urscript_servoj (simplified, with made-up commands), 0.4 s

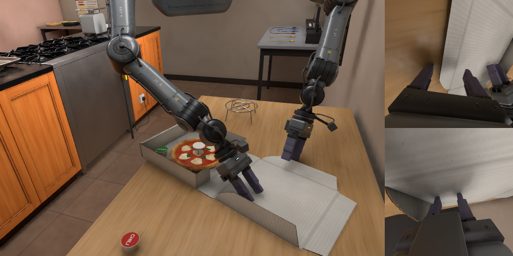R joints 46 11 -86 53 -9 -18 -114, 616 17 21, 58 40 -71, -56 83 0, 40. L joints 65 44 -114 85 -21 -5 -22, 496 204 33, 26 -38 -88, 50 -73 47, 72. Torso joints 610. Base. Camera 1160 -259 563, -86 17 -48, 22 97 -5
right: servoj([0.7972, 0.1979, -1.5063, 0.9274, -0.1489, -0.3214, -1.9832])
right: rq_move(147)
left: servoj([1.1339, 0.7737, -1.9848, 1.4787, -0.3583, -0.0845, -0.3755])
left: rq_move(59)
set_torso([0.610])
set_base([0.000, 0.000, 0.0000])

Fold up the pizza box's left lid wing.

right: servoj([0.7932, 0.1826, -1.5103, 0.8907, -0.1510, -0.3069, -1.9857])
left: servoj([1.1345, 0.7482, -1.9772, 1.4529, -0.3690, -0.0792, -0.3671])
set_base([0.000, 0.000, -0.0005])
